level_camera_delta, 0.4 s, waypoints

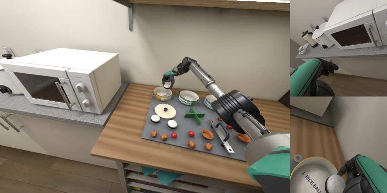R 180 366 644, 1 100 1, -66 0 75, 27, tips 15 16 124, 15 74 125, 6 44 67, -10 41 60, -21 41 55. L -437 147 116, 0 100 0, 52 0 -85, 96, tips 15 12 123, 21 -106 124, 4 -106 125, -13 -107 122, -28 -104 102. Base. Camera 460, 3 59 81, 100 -5 0

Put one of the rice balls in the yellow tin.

R498525500499500500485t500505499i500496499m500500500r500500500l500500500 L500500500500500500500 B500500500
